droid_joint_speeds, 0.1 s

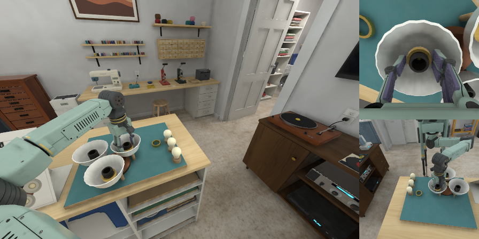R joints -57 104 81 95 75 97 102, 739 69 98, 0 0 -100, -61 79 0, 56. Torso joints 619. Base. Camera 240 -30 529, 79 -29 -54, -34 -94 0

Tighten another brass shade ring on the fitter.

[-0.02, 0.17, 0.14, 0.00, -0.13, -0.15, -2.00, 0.53, 0.000, 0.000, 0.000, 0.00]
